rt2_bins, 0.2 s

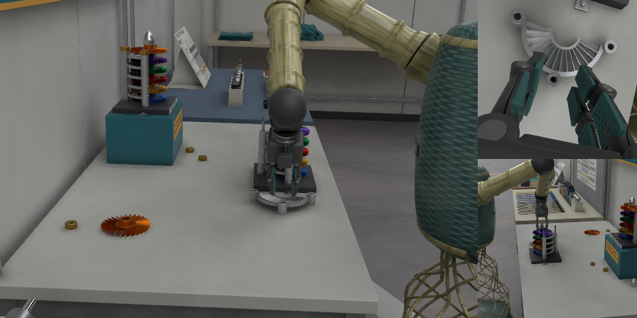R 501 2 82, 4 -42 -91, -99 -10 1, 40. Base. Camera 365 1388 579, 17 -94 -30, -98 -19 3

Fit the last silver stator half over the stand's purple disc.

0 128 129 115 128 128 130 165 128 128 128
